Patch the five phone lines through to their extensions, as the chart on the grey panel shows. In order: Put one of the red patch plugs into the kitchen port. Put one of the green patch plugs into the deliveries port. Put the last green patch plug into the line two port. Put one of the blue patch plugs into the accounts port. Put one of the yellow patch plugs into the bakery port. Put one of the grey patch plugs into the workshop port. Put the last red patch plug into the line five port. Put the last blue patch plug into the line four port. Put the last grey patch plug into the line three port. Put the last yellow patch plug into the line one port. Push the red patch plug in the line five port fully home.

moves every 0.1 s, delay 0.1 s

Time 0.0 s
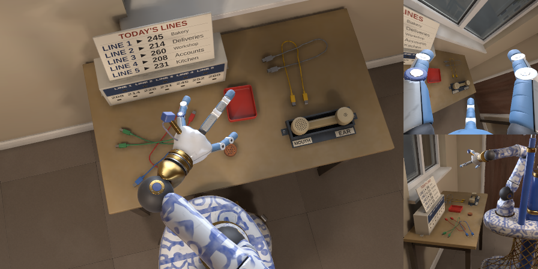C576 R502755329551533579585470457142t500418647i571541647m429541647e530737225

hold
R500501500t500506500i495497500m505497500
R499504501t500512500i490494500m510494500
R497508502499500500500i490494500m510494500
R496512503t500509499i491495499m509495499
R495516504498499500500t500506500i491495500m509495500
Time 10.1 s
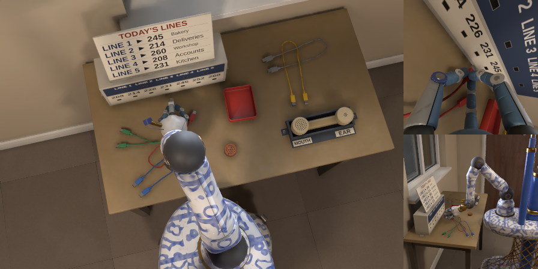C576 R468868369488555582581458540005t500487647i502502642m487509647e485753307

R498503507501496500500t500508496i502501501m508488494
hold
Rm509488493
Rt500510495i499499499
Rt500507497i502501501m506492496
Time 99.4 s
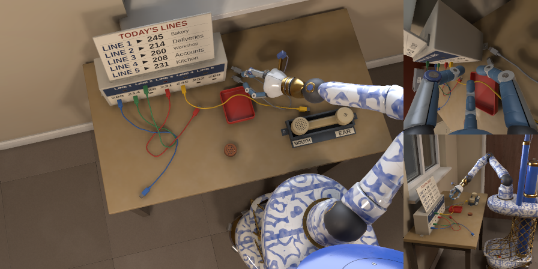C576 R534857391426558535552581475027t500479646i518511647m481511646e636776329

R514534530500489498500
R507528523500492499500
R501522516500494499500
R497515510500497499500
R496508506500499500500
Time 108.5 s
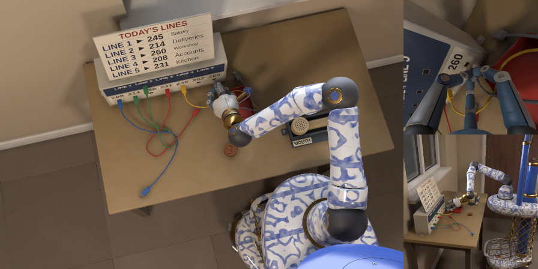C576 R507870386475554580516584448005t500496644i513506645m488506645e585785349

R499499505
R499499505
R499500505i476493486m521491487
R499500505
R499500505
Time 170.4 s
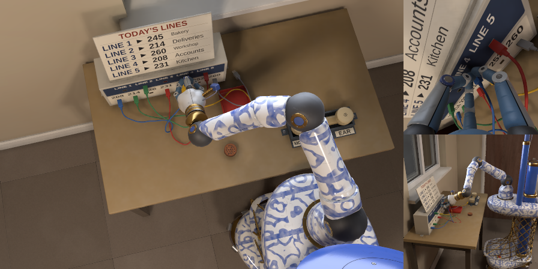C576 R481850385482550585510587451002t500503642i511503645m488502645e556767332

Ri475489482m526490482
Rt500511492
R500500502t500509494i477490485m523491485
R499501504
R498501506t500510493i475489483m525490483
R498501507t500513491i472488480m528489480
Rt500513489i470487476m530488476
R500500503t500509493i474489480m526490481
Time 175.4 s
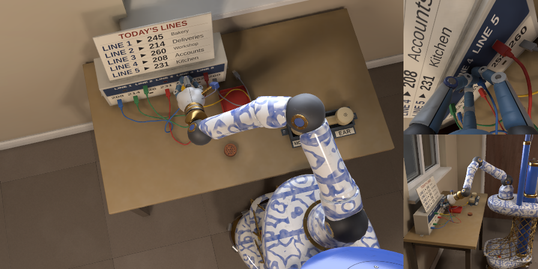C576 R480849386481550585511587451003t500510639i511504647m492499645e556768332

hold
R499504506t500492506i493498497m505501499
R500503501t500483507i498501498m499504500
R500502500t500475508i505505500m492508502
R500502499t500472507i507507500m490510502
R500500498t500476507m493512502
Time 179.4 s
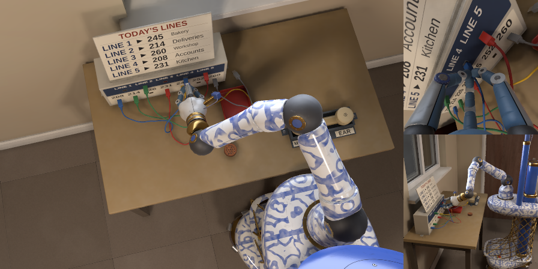C576 R482852379482550584511586451002t500494644i509506647m490503647e555767331

hold
R500501501500500500500
hold
hold
hold
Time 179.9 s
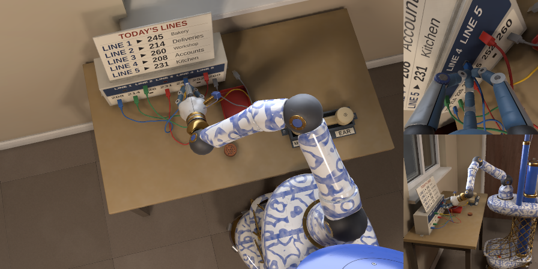C576 R482852379482551584511586451001t500493645i508505647m490502647e555767331

hold
R501499503
R503498503
Rt500499500i495497497m506499497
R502499502t500494501i501501499m500502499
Rt500491502i505503500m496504500
Ri506504500m496505500
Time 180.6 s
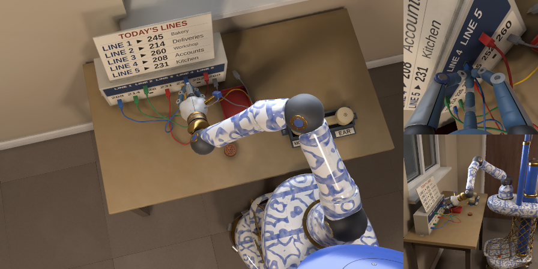C576 R483851379481551584511586451004t500490645i508505646m490504647e556766331

Rm496505500
R500500500501500500500m497504500
hold
Rm499500500
R500499497m501499500
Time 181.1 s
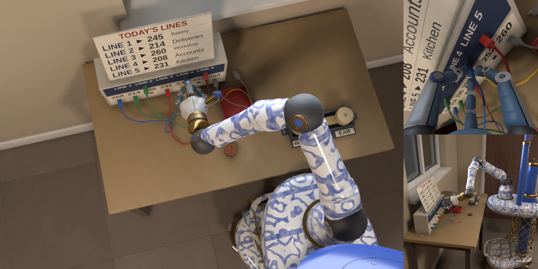C576 R483851379482550585511587451017t500484647i514508646m485509647e556766331

R499499495t500503500i498499500m502498500
R499498495t500505500i496498500m504497500
R500499497t500505500m504497500
Rt500505500i496498500m504497500
Rt500505500i496497500m505498500
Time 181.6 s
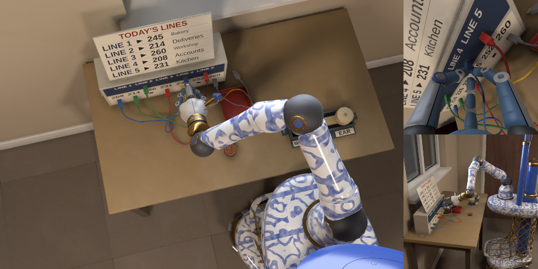C576 R482851377482550585511587452009t500489647i511507646m489506647e555766330

Rt500505500i496497500m505498500
Rt500505500i496497500m505498500
Rt500505500i496497500m505497500
R500499501t500506499i497498499m501499499
Rt500506497i494496497m506496496
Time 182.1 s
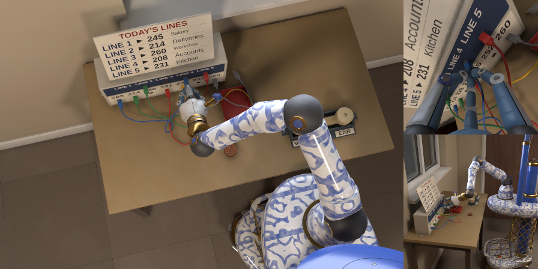C576 R482851377482550585511587451000t500494648i508505648m493505648e555766330

Rt500509495i490494494m510493494
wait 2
R500500501
R500500502
R500500503
hold
R500500503t500509496i490493494m511493494
Rt500510495i489492493m512492493
R500501503i487491492m513491492
Rt500511494i486491492m514491491
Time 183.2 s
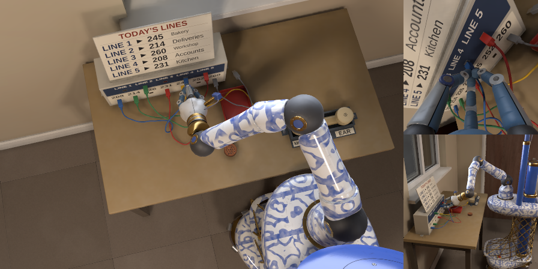C576 R482851378482550585511587451000t500496647i507505647m494505648e555766330

Rt500512493i485490491m515490490
Rt500513493i484490490m516489490
Rt500513492i483489489m517489489
Rt500514492i482488488m518488488
Rt500515491i481488487m519488487
Rt500516491i480487486m520487486
Rt500516490i479487485m521487485
Rt500517489i479486484m522486484
Rt500518489i478486483m523485483
Rt500519488i477485482m524485482
R500500503i476485481m525484481
Rt500520487i475484480m526484480
Ri474484479m527483479
Rt500521486i473483478m528483478
Rt500522485i472483477m528482476
Rt500523484i471482475m529482475
Rm530481474
Rt500524483i470481473m531481473
Rt500525482i469481472m532481471
Ri468480471m532480471
Rt500526481i467480470m533480469
Rt500526480i467479468m534479468
Rt500527480i466479468m535479467
Rt500528479i465479466m535479466
R500500505t500528478i465478465m536478464
R500500506t500529478i464478464m537478463
R499500508t500529477i463477463m537477462
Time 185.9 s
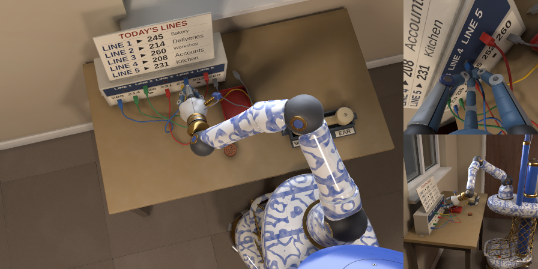C576 R482851378481550584511586451000t500497646i506505647m494505648e556766330

R499500509
R500500509
R500500510
R500500511
R500500512
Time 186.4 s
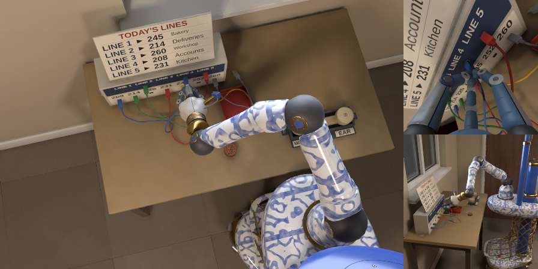C576 R482851378481551584511586450000t500498646i506506647m494505648e556766330

hold
R499501510
hold
hold
hold
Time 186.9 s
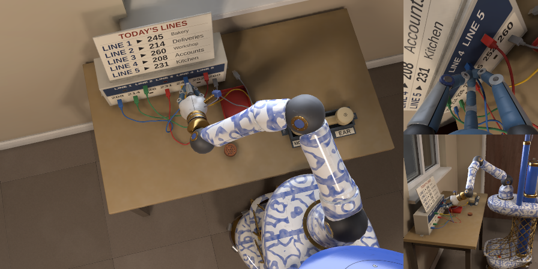C576 R482851379482551584511586450000t500498646i506506647m494505648e556766331

R499500505t500527479i465478465m536478464
R499500501t500515488i476485479m524484479
R500500500t500494498i498497494m502497494
R500500500t500482501i511505499m489505499
R501499497t500483501i513507500m487507500
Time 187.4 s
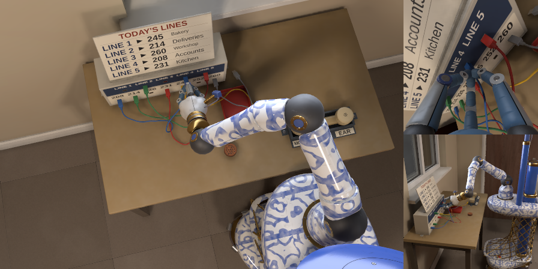C576 R482851379482550585511587451002t500492645i508504645m492504645e556766331

R501498494
R501499495i506503501m494504501
hold
hold
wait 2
R502497496499500500500
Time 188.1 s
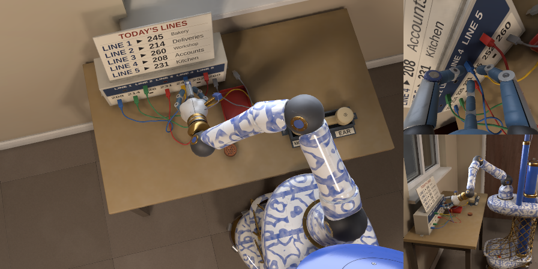C576 R483850378482550585511587451027t500479647i519511646m481511647e556765330

R506494492t500504498i496498498m504497498
R512490488497500499500t500501500i499500500m501499500
R519487486495499499500t500503499i496498498m504497498
R531487486493498498500t500506498i492496497m508496497
R541489490490497497500t500499501i501501501m499501501
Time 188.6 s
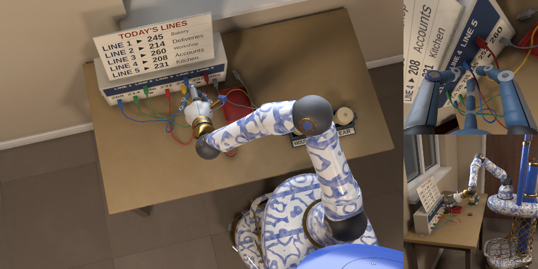C576 R489846372481555582512584447022t500481646i516509645m484509645e564755325

R547493498487496496500
R550499508484495495500e550475484
R548508520483495494500e544487491
R543515529484496494500e534498501
R533522535485496495500
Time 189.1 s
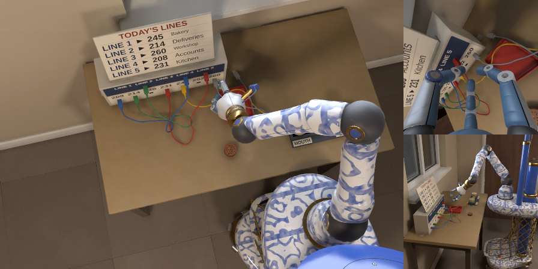C576 R515846375481576562524565428025t500480647i518510646m483510647e588745319

R524528539487496496500
R516532539490497497500
R510532534493498497500
R505529527495499497500
R501525520497499498500
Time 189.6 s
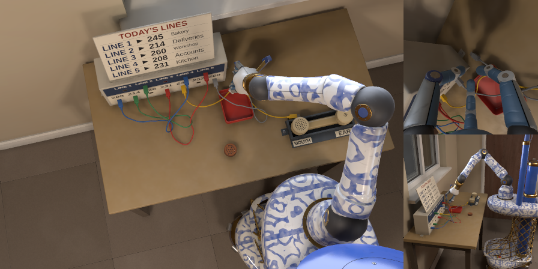C576 R526863394483588544531547418025t500480647i518511646m483510647e594760335

R499517512
R499510506
R499504502
hold
R500500500
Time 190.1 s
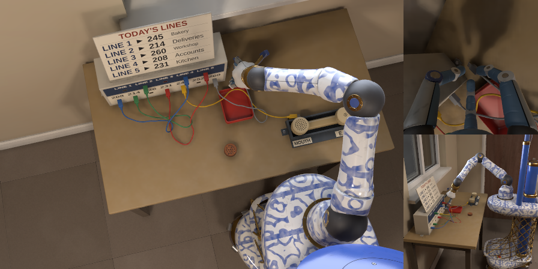C576 R525870399483589543532546417025t500480647i518511646m482510647e592765339

hold
hold
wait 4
R499504501
R499509502500499500500
R499511502
